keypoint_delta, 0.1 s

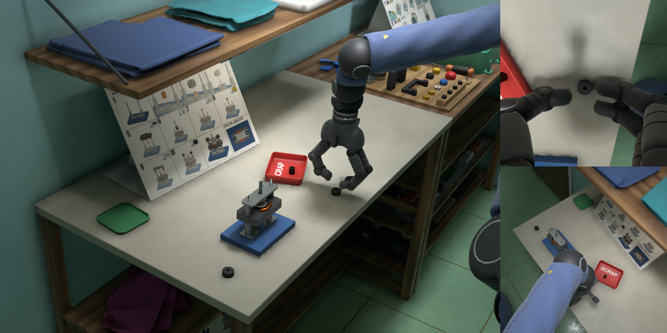R 248 869 1422, -1 100 0, 82 1 -58, 31, tips 0 -27 159, 15 26 160, -15 26 160. Base. Camera 904, 2 50 86, 100 -3 0

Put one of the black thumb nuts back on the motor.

R500520500497499503504499498t500499500i500500500m500500500 B500500500
